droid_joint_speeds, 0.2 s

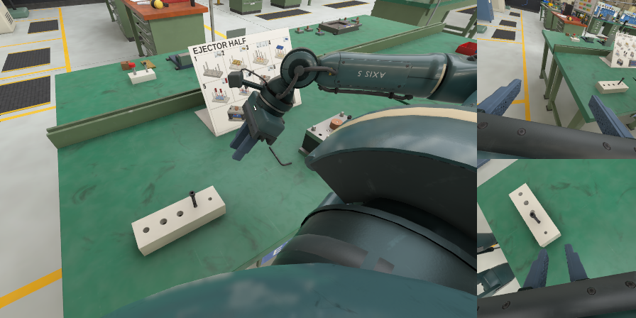R joints 80 102 -81 132 -75 59 -27, 339 -313 168, 31 43 -85, 81 -59 0, 28. L joints -30 31 76 133 -66 83 -35, 278 390 265, 79 -53 -32, -56 -83 0, 110. Torso joints 387. Base. Head -46 45. Camera 86 -58 498, 49 -50 -71, -72 -70 0

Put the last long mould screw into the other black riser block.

[-0.05, -0.73, 0.14, -0.04, -0.06, 0.14, 0.04, 0.75, 0.00, 0.00, 0.00, 0.00, 0.00, 0.00, 0.00, 0.00, 0.000, 0.000, 0.000, 0.00, 0.00, 0.00]
